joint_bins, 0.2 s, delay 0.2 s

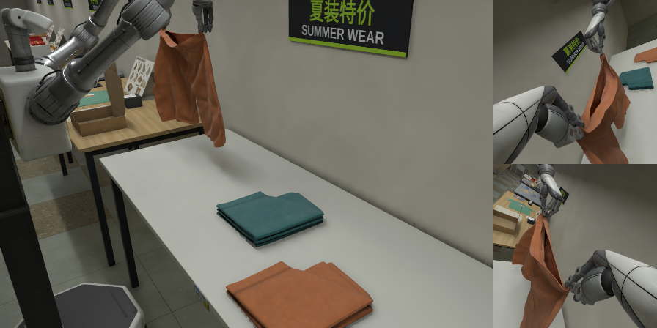R joints 124 66 -88 89 123 -59 3, 674 -139 1423, 9 10 -99, 66 74 14, 0, tips 21 60 129, 31 62 138, 5 46 130, -11 49 129. L joints 90 60 -33 88 99 -89 4, 673 213 1423, 10 -10 -99, -64 76 -14, 0, tips 17 -40 135, 26 -53 135, 9 -55 136, -11 -51 132. Torso joints 766. Base. Camera -158 -1598 1587, 52 75 -40, 81 -58 -4

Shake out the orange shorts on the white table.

128 122 135 111 135 117 119 0 128 128 128 128 128 128 128 128 128 128 128 128 139 122 126 112 129 121 123 0 128 128 128 128 128 128 128 128 128 128 128 128 128 128 128 128
